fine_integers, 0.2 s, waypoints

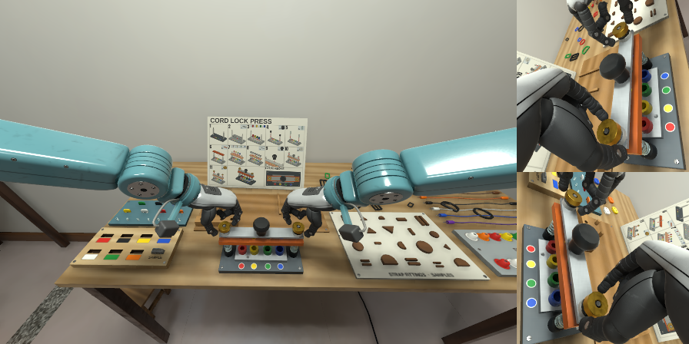R 468 -99 140, -1 0 -100, 67 74 0, 22, tips 15 21 124, 15 73 125, 6 43 74. L 470 83 138, -1 0 -100, -55 83 1, 23, tips 15 -20 124, 15 -73 125, 6 -43 74. Base. Head 0 35. Camera 199 0 497, 81 0 -58, 0 -100 0
46800,-9880,13950,-11220,-29269,-40,2223,1516,2081,12418,1509,7276,12485,600,4333,7394,46964,8331,13837,9037,-30006,-84,2261,1543,-2045,12430,1524,-7308,12517,639,-4304,7371,0,0,0,-13,6195

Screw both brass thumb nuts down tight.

46917,-9786,13938,-7234,-30545,-186,2218,1536,2097,12418,1501,7173,12478,585,4374,7358,47034,8362,13868,13099,-28512,-30,2255,1586,-2081,12449,1525,-7256,12523,638,-4311,7391,1,15,-1,-16,6224
